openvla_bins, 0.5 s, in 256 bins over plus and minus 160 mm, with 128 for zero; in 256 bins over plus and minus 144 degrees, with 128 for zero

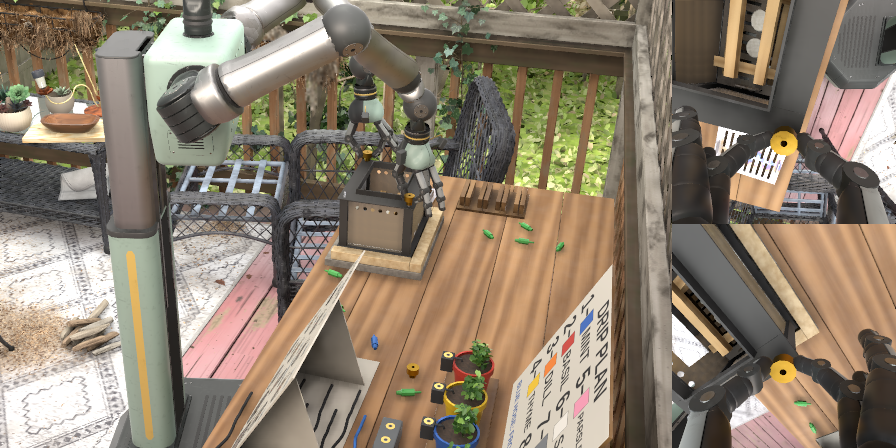R 179 -69 2068, -4 85 52, 68 41 -61, 19, tips 0 -20 145, 23 78 145, 0 16 146, -23 78 145. L 83 -190 2293, 5 93 38, -99 0 13, 19, tips 0 19 144, 23 -88 141, 0 -17 146, -23 -78 145. Base. Camera 1113, 2 -88 -47

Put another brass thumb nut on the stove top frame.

127 128 128 128 168 156 6 128 127 128 128 128 128 128 131 129 128 128 128 128 129 128 129 178 147 8 128 128 128 128 128 128 128 128 128 128 128 128 128 128 128
